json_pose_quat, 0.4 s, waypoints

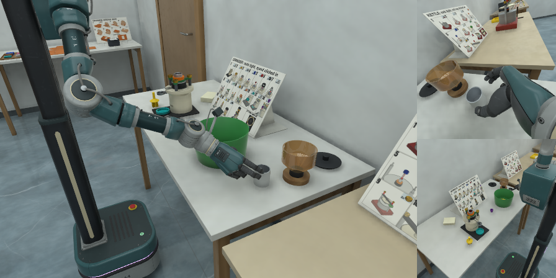R 462 -570 823, 76 1 -65, 2 -100 0, 70, tips 15 4 124, 23 89 125, 6 89 125, -10 41 66, -21 39 59. Base. Camera 36 -1188 1333, 36 80 -48, 90 -43 -4
{"arm": {"position": [0.462, -0.570, 0.823], "rotation": [0.003, -0.908, -0.009, -0.418], "gripper": 0.070, "thumb": [0.015, 0.004, 0.124], "index": [0.023, 0.089, 0.125], "middle": [0.006, 0.089, 0.125], "ring": [-0.010, 0.041, 0.066], "little": [-0.021, 0.039, 0.059]}, "base": [0.000, 0.000, 0.000]}

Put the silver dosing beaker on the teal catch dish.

{"arm": {"position": [0.473, -0.570, 0.806], "rotation": [0.004, -0.909, -0.010, -0.417], "middle": [0.006, 0.090, 0.125], "ring": [-0.010, 0.040, 0.066]}, "base": [-0.001, 0.000, 0.000]}
